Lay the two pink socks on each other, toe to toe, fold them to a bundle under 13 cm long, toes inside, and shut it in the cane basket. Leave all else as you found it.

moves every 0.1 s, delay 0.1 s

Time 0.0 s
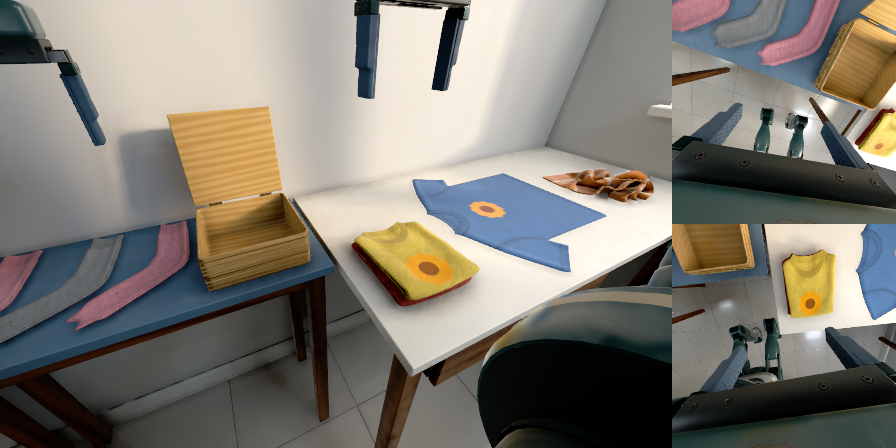C533 R520513341500600500585500553110e580487304 L416524322500600499585501552110e419492251 E469533

hold
R500498500 L500498500
R500493500e500493500 L500493500e500493500
R500487500e500486500 L500487500e499486500
R500481500e500481500 L500481500e500481500
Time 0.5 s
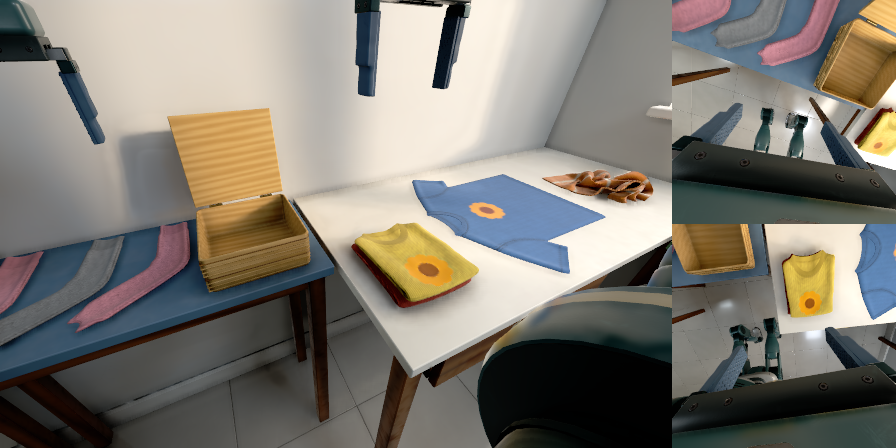C533 R520512341500600500585500553110e580487304 L416524322500600499585501552110e419492251 E469534

R500476500e499479500 L500476500e502480501
R500475500e498478499 L500475500e502479502
R500478500e499478499 L500478500e501479501
R500480500e500480500 L500480500e500480500
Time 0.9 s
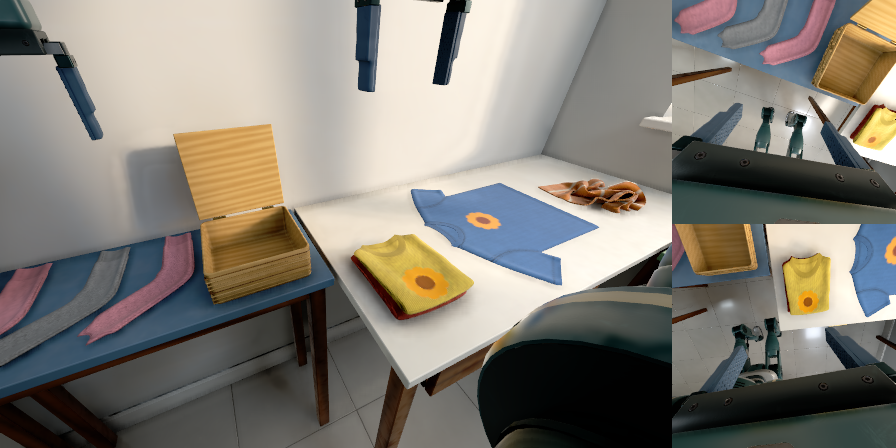C533 R520511341500600500585500553110e579486304 L416522322500600499585501552110e419492252 E469533

R500480500e500480500 L500480500e500480500
R500480500e500480500 L500480500e500480500
R500480500e500480500 L500480500e500480500
R500481500e500480500 L500480500e500480500
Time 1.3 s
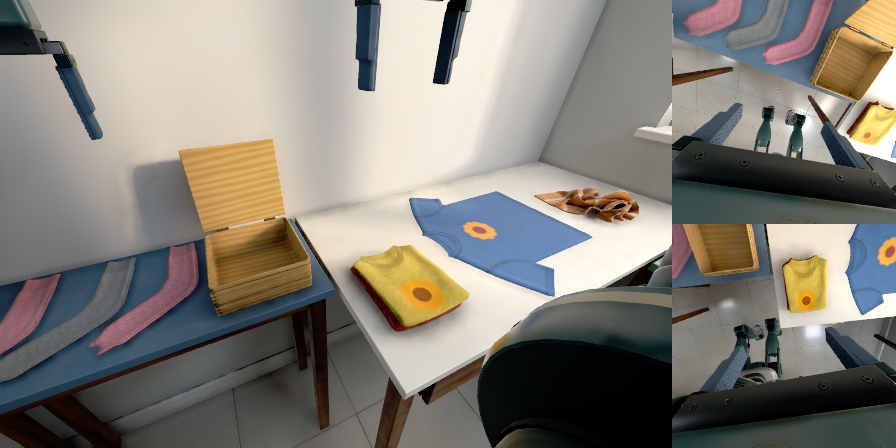C533 R520511341500600500585500553110e579486304 L416522322500600499585501552110e420492252 E469533

R500481500e501481500 L500481500e500480500
R500481500e500481500 L500481500e500480500
R500481500e500481500 L500481500e499481500
R500481500e500480500 L500481500e500481500
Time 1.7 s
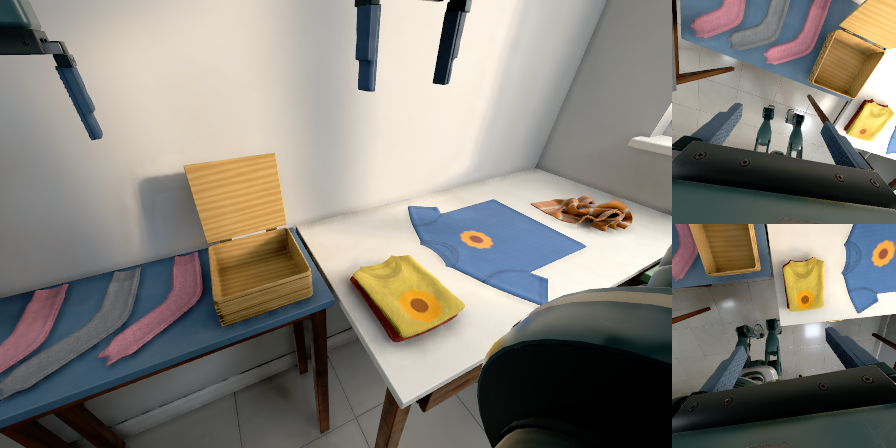C533 R520511341500600500585500553110e579486304 L416522322500600499585501552110e419492252 E469533

R500482500e501481500 L500482500e499481500
R500486500e503482501 L500486500e497480498
R500492500e503488501 L500493500e497486498
hold
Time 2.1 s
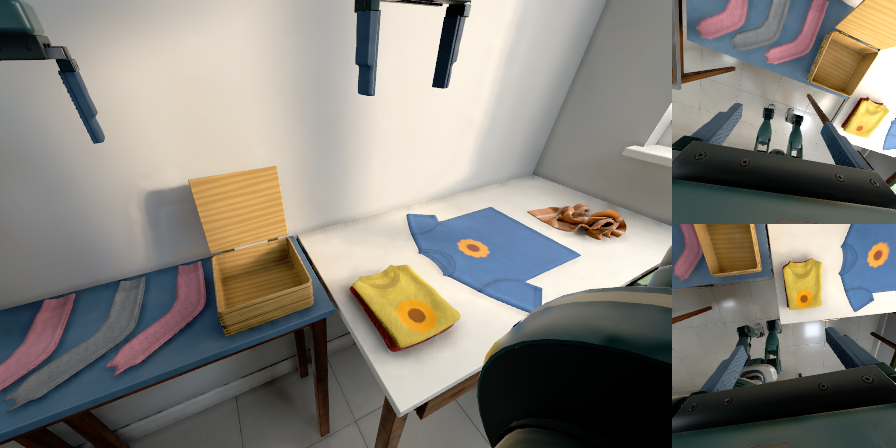C533 R520513341500600500585500553110e580487304 L416524322499600499585501552110e418492251 E469533

hold
hold
hold
L500499500
B502503496
